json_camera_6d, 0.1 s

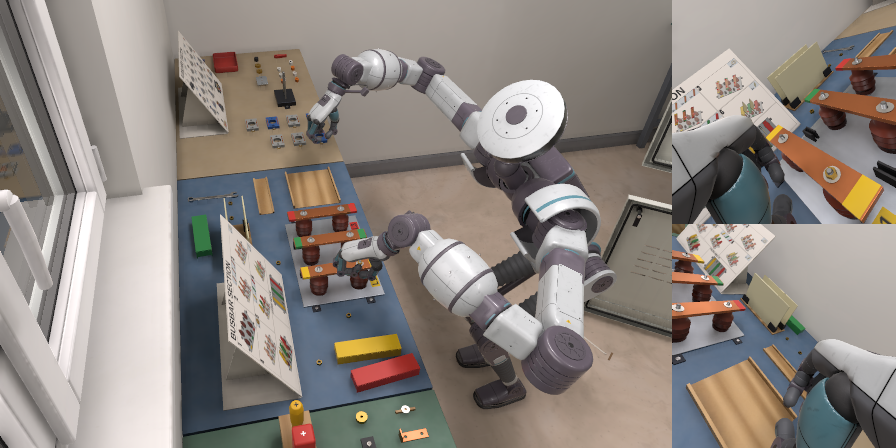R -46 -293 1996, -2 75 66, -80 38 -46, 7, tips 24 39 133, 26 77 135, 9 54 93. L 53 147 1586, -8 74 67, 99 16 -6, 7, tips 24 -39 133, 26 -78 135, 9 -54 93. Base. Camera 1262, 2 -75 -66
{"right": {"position": [-0.046, -0.293, 1.996], "rotation": [0.595, 0.538, -0.597, -0.803, 0.383, -0.456], "gripper": 0.007, "thumb": [0.024, 0.039, 0.133], "index": [0.026, 0.077, 0.135], "middle": [0.009, 0.054, 0.093]}, "left": {"position": [0.053, 0.147, 1.586], "rotation": [0.149, -0.651, 0.744, 0.986, 0.157, -0.060], "gripper": 0.007, "thumb": [0.024, -0.039, 0.133], "index": [0.026, -0.078, 0.135], "middle": [0.009, -0.054, 0.093]}, "base": [0.000, 0.000, 0.000]}

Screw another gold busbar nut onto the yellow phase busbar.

{"right": {"position": [-0.046, -0.293, 1.996], "rotation": [0.595, 0.538, -0.597, -0.803, 0.383, -0.456], "gripper": 0.007, "thumb": [0.024, 0.039, 0.133], "index": [0.026, 0.077, 0.135], "middle": [0.009, 0.054, 0.093]}, "left": {"position": [0.045, 0.188, 1.573], "rotation": [0.045, -0.656, 0.754, 0.995, 0.094, 0.023], "gripper": 0.007, "thumb": [0.024, -0.039, 0.133], "index": [0.026, -0.079, 0.135], "middle": [0.008, -0.054, 0.093]}, "base": [0.000, 0.000, 0.000]}
